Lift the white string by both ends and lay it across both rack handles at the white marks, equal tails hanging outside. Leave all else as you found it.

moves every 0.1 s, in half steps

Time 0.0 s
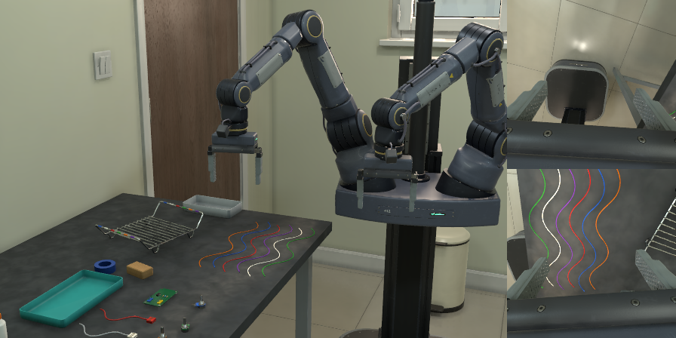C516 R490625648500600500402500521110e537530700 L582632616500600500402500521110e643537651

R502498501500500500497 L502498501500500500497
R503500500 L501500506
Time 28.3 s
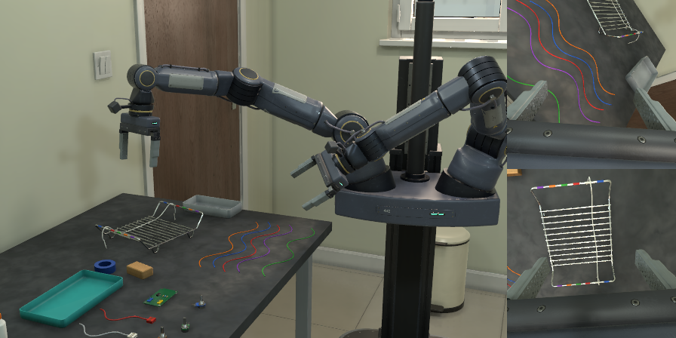C516 R423617675492599492421498561110e496571718 L532635661420558513478450584110e640557631

R528480545
R519486531
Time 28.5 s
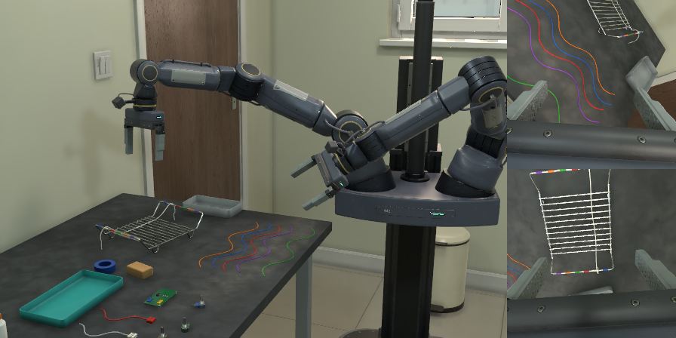C516 R426615680494600493421499561110e497568722 L532635661420558513478450584110e640557631

R512492517500498497500
hold
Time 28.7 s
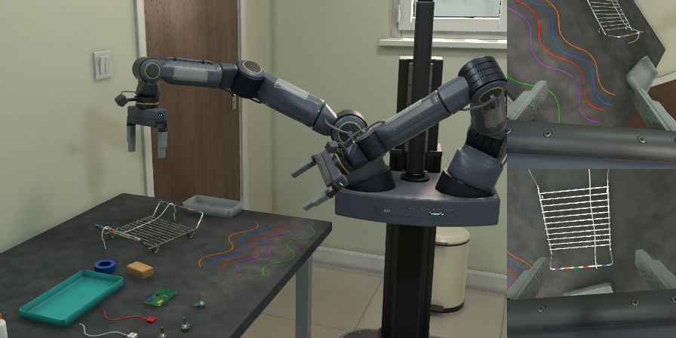C516 R427614682494600493421500561110e498567724 L532635661420558513478450584110e640557631

R503498503500500500500
hold
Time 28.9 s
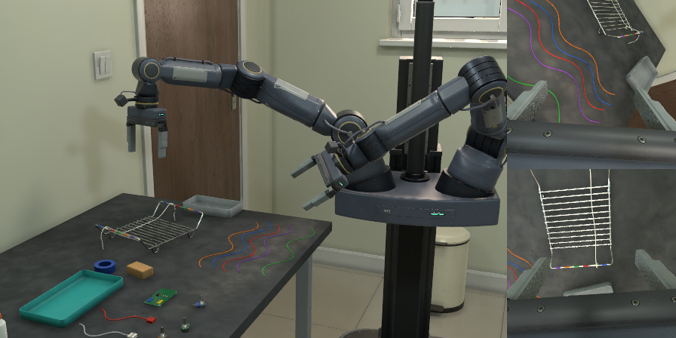C516 R427614682495600493420500561110e498568724 L532635661420558513478450584110e640557631

hold
hold
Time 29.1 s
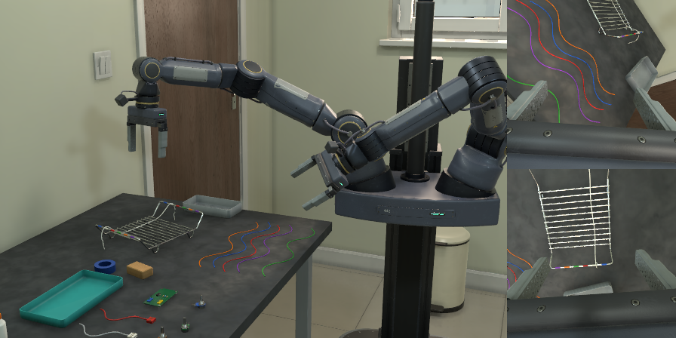C516 R427614682495600493421500561110e498567724 L532635661420558513478450584110e640557631

hold
hold
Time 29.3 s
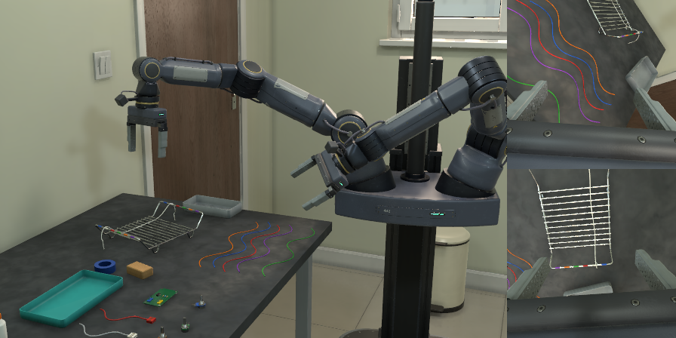C516 R427614682495600493421500561110e498567724 L532635661420558513478450584110e640557631

hold
hold
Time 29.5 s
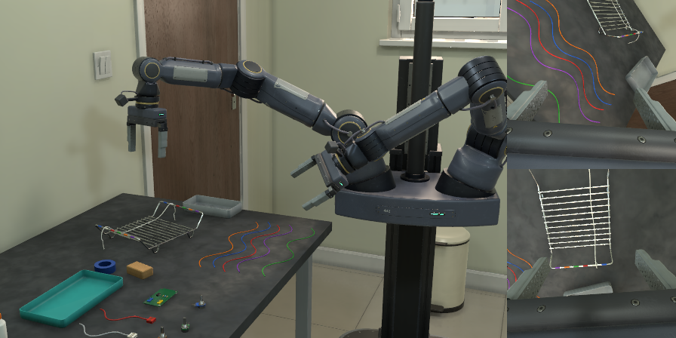C516 R427614682495600493421500561110e498567724 L532635661420558513478450584110e640557631

hold
hold
